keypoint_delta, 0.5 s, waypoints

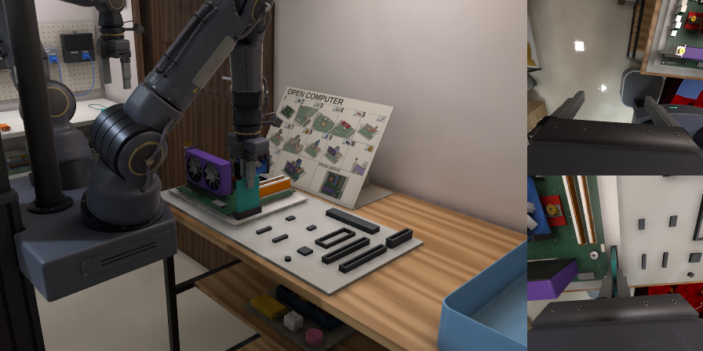R -39 445 1166, 0 100 0, 66 0 -75, 6. L -424 243 1453, 0 100 0, 67 0 -74, 110. Base. Camera 1315, 0 34 94, 100 0 0

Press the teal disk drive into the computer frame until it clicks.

R501501500489499511509499488 L499500499501500501501500501 B500500500
